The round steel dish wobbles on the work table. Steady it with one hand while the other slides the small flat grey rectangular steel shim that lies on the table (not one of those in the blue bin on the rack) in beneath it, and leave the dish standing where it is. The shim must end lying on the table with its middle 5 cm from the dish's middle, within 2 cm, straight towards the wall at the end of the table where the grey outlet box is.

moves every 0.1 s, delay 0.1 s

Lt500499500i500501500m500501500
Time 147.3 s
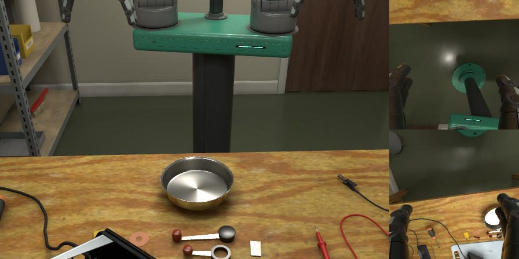C532 R443566478500600500600500497126t500425646i512574647m488574647e446486540 L572567492500600500400500504126t500575645i512426647m488426647e566474551

L498501498499501499500t500495500i500505500m500505500
L495503494498503498500
L491505487497507497500i500503500m500503500
L487508479494511495500t500491503i500506502m500506502
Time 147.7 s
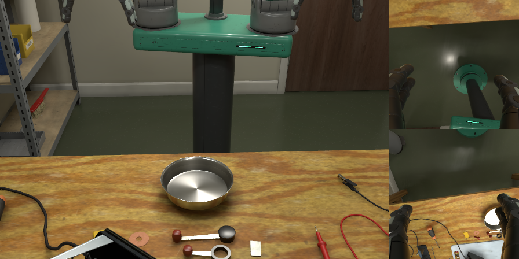C532 R443566478500600500600500496126t500425646i512574647m488574647e446486540 L571568490502600498400502507122t500571646i512431647m488431647e565474550

L482511473492513494500t500499500i500501500m500501500
L480512471491514493500t500493502i500506502m500506502
L479513469491516493500t500486502i500512502m500512502
L480513469491516493500t500502499i500499499m500499499
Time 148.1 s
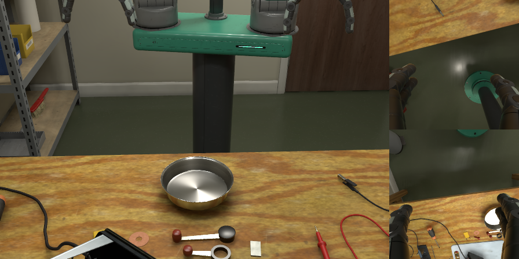C532 R443566478500600500600500496126t500425646i512574647m488574647e447486540 L564573479510599487404513525113t500565647i512434648m488434648e556477546

L480514469490516492500t500506498
L480514469490516492500i500492498m500492498
L480513468490516493500
L481513469490516493500
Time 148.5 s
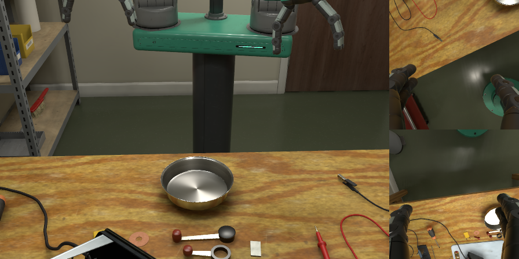C532 R443566478500600500600500496126t500425646i512574647m488574647e446485540 L556579465516595473415527544117t500568646i512433647m488433647e546483542

L481514469489516493500
L481515469490516493500
L482516470490516493500
L482516469490516493500
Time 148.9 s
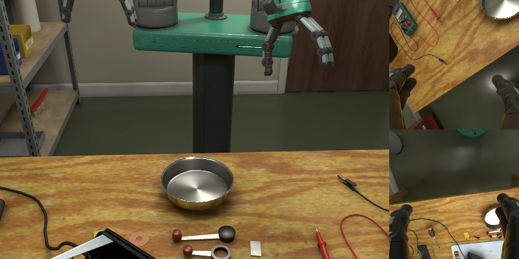C532 R443566478500600500600500496126t500425646i512574647m488574647e446485540 L548584451517588457430542558119t500569646i512432647m488432647e539490537

L482517469490516493500
L483517470490516492500
L485518470490516492500
L485519469490516493500
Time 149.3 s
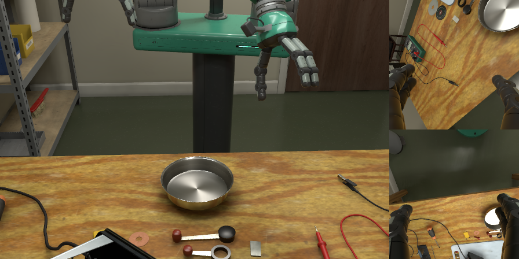C532 R443566478500600500600500496126t500425646i512574647m488574647e447485540 L540591438515580442450557565119t500569646i512432647m488432647e532499532

L486520470490516493500
L486520470490516493500
L487521470490516493500
L488522470491516493500
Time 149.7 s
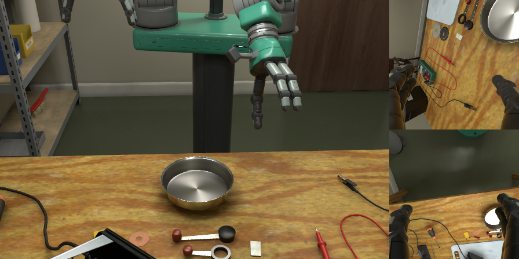C532 R443566478500600500600500496126t500425646i512574647m488574647e447485540 L534599424509570429473570566119t500569646i512432647m488432647e529510525

L490523471491516493500
L490524471490516493500
L493523473491515494500
L495521477492514495500
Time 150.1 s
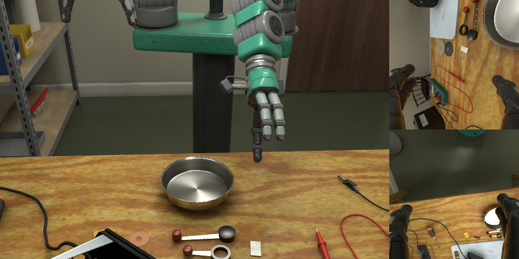C532 R443566478500600500600500496126t500425646i512574647m488574647e447485540 L529608411500561421495579561119t500569646i512432647m488432647e529525517

L498518483494509497500
L497515488497505499500
L499510493
hold
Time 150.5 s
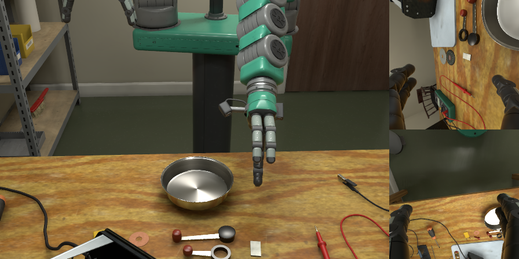C532 R443566478500600500600500496126t500425646i512574647m488574647e446486540 L528615405494557418505582557119t500569646i512432647m488432647e533537513

R500500500
hold
hold
L499500496
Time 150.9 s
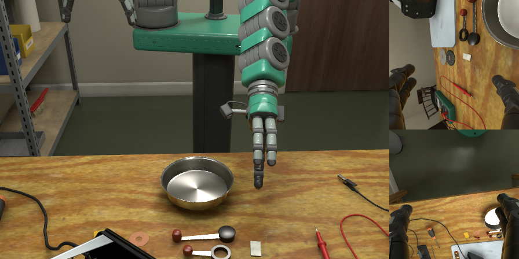C532 R443566478500600500600500496126t500425646i512574647m488574647e446486540 L528616404493556418505583556119t500569646i512432647m488432647e534539513

L498501489
L497503482e520518489
L497505477e525522484
L497504473e522520478
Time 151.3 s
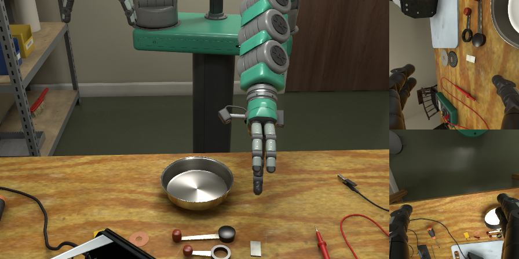C532 R443566478500600500600500496126t500425646i512574647m488574647e446485540 L527616399494556418505583556119t500569646i512432647m488432647e539543510

L497503469499500501500e515516473
L496504465e507516469
L496506462e504520467
L495506461e504528469
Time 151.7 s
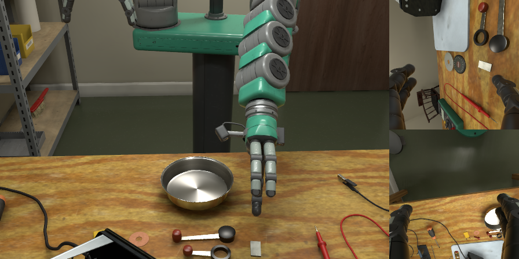C532 R443566478500600500600500496126t500425646i512574647m488574647e446485540 L525617385493556418505583556119t500569646i512432647m488432647e545550499

L496509462500499500500e501534471
L497511467e499538476
R500500500 L499514474e499541483
L500514483
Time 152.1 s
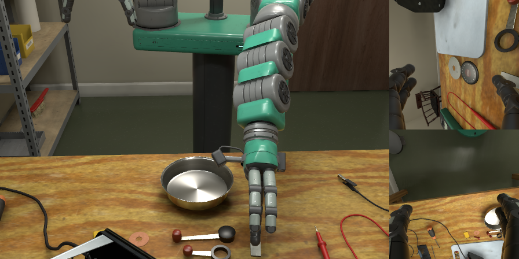C532 R443566478500600500600500496126t500425646i512574647m488574647e446485540 L524621370493557418504582557119t500569646i512432647m488432647e546563487

L500514493
L500508500
L501505505
L501502511
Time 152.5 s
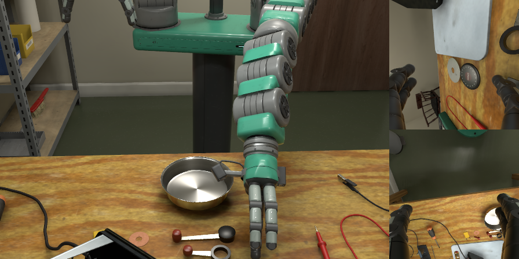C532 R443566478500600500600500496126t500425646i512574647m488574647e446485540 L524625367494556418504583556119t500569646i512432647m488432647e546572484

L501500517
L501499523500500500500
L503500527
L504499529
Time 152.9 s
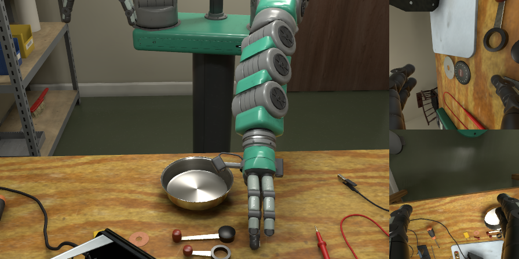C532 R443566478500600500600500496126t500425646i512574647m488574647e446486540 L524625375494555417504583555118t500568646i512432647m488432647e545562488

L504502530
L504501530
L504502531
L503501528t500504499
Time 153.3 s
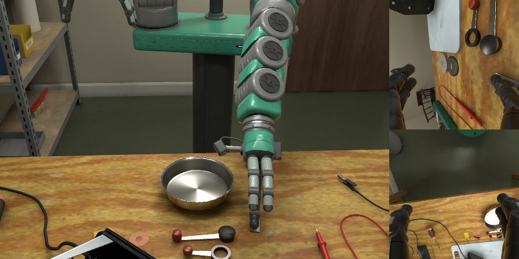C532 R443566478500600500600500496126t500425646i512574647m488574647e446486540 L525625388494555417504583555115t500565647i512432647m488432647e546557498

R500500500 L501501524
L500501519t500506498e490491515
L501501512e490492509
L502497506t500501500
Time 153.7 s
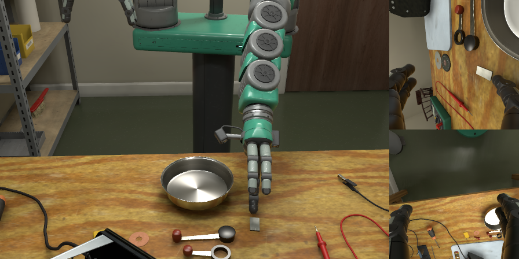C532 R443566478500600500600500496126t500425646i512574647m488574647e446486540 L526625398494555417504583555119t500569646i512432647m488432647e544553507

L500491502
L498487501t500501500
L499487504
L500491505t500499500
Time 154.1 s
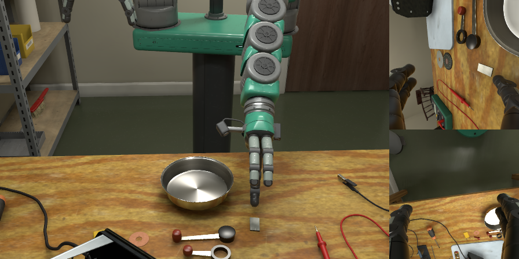C532 R443566478500600500600500496126t500425646i512574647m488574647e446486540 L526622399493556417504583555120t500570646i512432647m488432647e541549509

hold
hold
hold
L500498498
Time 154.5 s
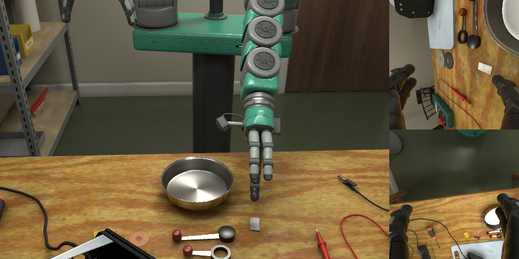C532 R443566478500600500600500496126t500425646i512574647m488574647e446486540 L526620400494556417504583556119t500569646i512432647m488432647e539546510

L500495492501500500500
L500498489503500499500
L499501490504500499500
L498500491504499500500
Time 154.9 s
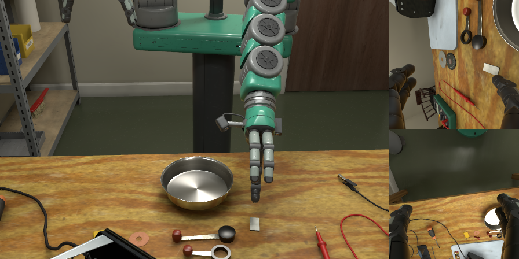C532 R443566478500600500600500496126t500425646i512574647m488574647e446485540 L526619397494558419505581558119t500569646i512432647m488432647e538543506

L498499492503500500500
L498503495503500499500
L498499492503499499500
L497495490502499500500
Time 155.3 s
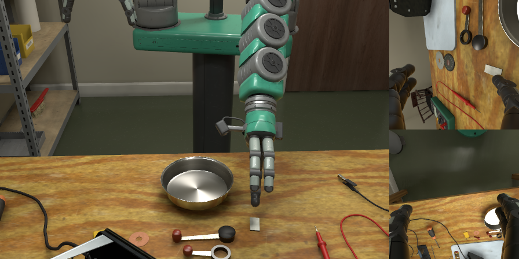C532 R443566478500600500600500496126t500425646i512574647m488574647e446485540 L526620394494562422505578562119t500569646i512432647m488432647e538539499

L499500492503499500500
L502507495504500499500
L503506494504499498500
L502503492503499499500
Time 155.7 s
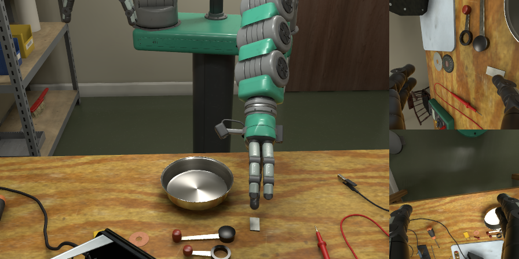C532 R444566478500600500600500497126t500425646i512574647m488574647e447485540 L526621391494566425505575566119t500569646i512432647m488432647e539539496

R500500500 L499501493503500500500
L499499488503500499500
R500500500 L499502483506500499500
L499505480508500499500
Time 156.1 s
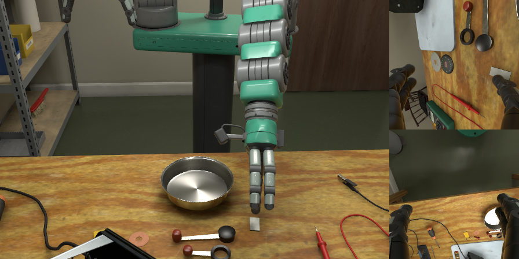C532 R443566478500600500600500496126t500425646i512574647m488574647e447485540 L526622388495570429506571570119t500569646i512432647m488432647e538542493

L498507481507500499500
L496509482504500500500
L497514484502500500500
L500513490
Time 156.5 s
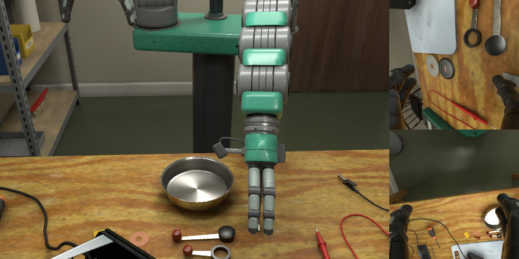C532 R443566478500600500600500496126t500425646i512574647m488574647e446485540 L524625379495577436506564577119t500569646i512432647m488432647e537554486

L501510497
L501505502
L501502507
L501502514
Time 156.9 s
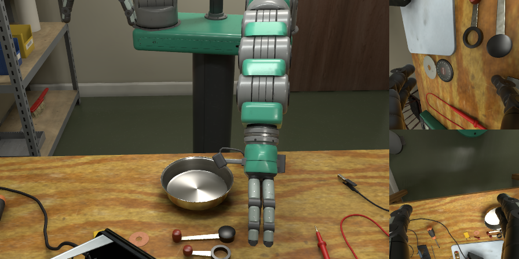C532 R443566478500600500600500496126t500425646i512574647m488574647e446485540 L525628379495577436506564576117t500567646i512432647m488432647e537560484

L502501520t500504499
L502501525
L502501527t500507499
L501501526t500507498
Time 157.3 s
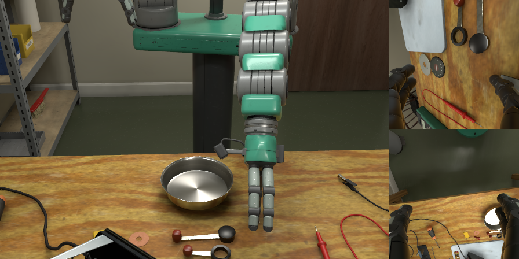C532 R443566478500600500600500496126t500425646i512574647m488574647e446486540 L525628387495576435506565576116t500565646i512432647m488432647e538550488

L502501521t500508498
L502502515t500508497
L502500508t500508497
L502496504t500508497
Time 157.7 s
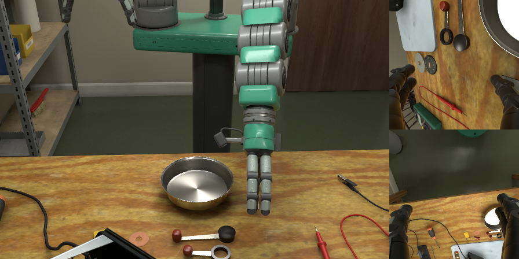C532 R443566478500600500600500496126t500425646i512574647m488574647e446486540 L526628395495576435506565576117t500567646i512432647m488432647e538542493

L501491501t500507498
L501487502t500502500
L501488504t500497501
L501493503t500495502
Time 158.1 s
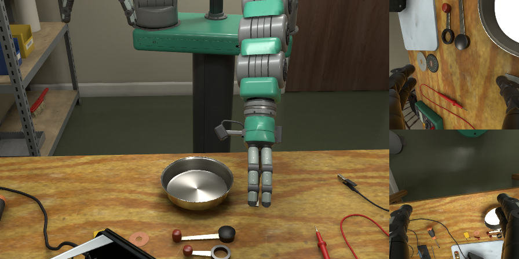C532 R443566478500600500600500496126t500425646i512574647m488574647e446486540 L526624397495577436506564576124t500574644i512432647m488432647e539539495

Lt500496501
hold
hold
L500498501501501501500t500497500i500502500m500502500
L501495503503502502500t500492500i500508500m500508500
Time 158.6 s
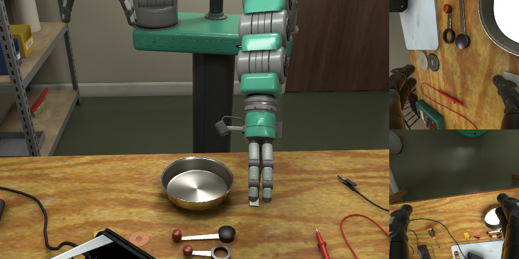C532 R443566478500600500600500496126t500425646i512574647m488574647e446486540 L526623397495577436506564576120t500569645i512432647m488432647e539537495

L503493507507504504500t500488500i500511500m500511500
L505492510510505505500t500490500i500511500m500511500
L507494514512507506500t500493500i500510500m500510500
L509495516513508507500t500495500i500511500m500511500
